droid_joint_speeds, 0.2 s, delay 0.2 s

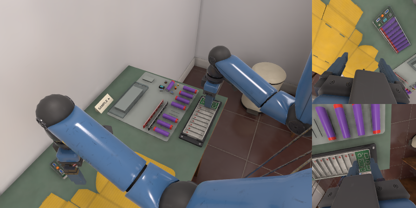R joints 33 -16 117 0 -101 -25, 293 -355 35, 0 -1 -100, -13 -99 1, 36. L joints -12 27 86 0 -112 32, 571 110 148, 0 0 -100, 33 -94 0, 94. Torso joints 689. Camera 261 310 717, 26 -62 -74, -93 -35 -3

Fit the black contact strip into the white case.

[-0.25, 0.10, -0.01, 0.04, -0.11, -0.28, 0.90, 0.00, 0.00, -0.01, 0.00, 0.00, 0.00, 0.00, 0.000]
